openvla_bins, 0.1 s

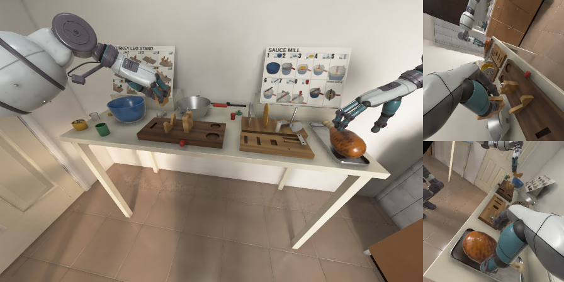R 550 -54 530, 0 80 60, -99 -10 13, 99, tips 22 -2 153, 33 117 154, 9 118 155. L -213 -176 557, 12 27 95, -98 -10 15, 7, tips 21 -43 153, 33 -70 155, 9 -71 155. Base. Head 0 36. Camera 395, 0 -80 -59

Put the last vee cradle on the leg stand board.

128 128 128 128 128 128 213 128 128 128 128 128 128 128 128 128 109 130 135 128 128 128 0 128 128 128 128 128 128 128 128 128 128 128 128 128 128
